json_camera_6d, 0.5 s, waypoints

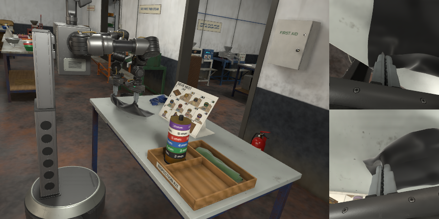R -205 -63 1663, -12 93 34, -82 -28 50, 2. L -374 -122 1764, -12 93 33, 82 29 -50, 3. Base. Camera 654, 12 -93 -34
{"right": {"position": [-0.205, -0.063, 1.663], "rotation": [-0.562, 0.221, -0.797, -0.819, -0.284, 0.498], "gripper": 0.002}, "left": {"position": [-0.374, -0.122, 1.764], "rotation": [0.563, -0.212, 0.799, 0.817, 0.285, -0.501], "gripper": 0.003}, "base": [0.000, 0.000, 0.000]}

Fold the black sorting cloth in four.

{"right": {"position": [-0.221, -0.062, 1.638], "rotation": [-0.561, 0.221, -0.798, -0.819, -0.284, 0.498], "gripper": 0.000}, "left": {"position": [-0.391, -0.120, 1.739], "rotation": [0.563, -0.212, 0.799, 0.817, 0.286, -0.501], "gripper": 0.000}, "base": [0.000, 0.000, -0.001]}
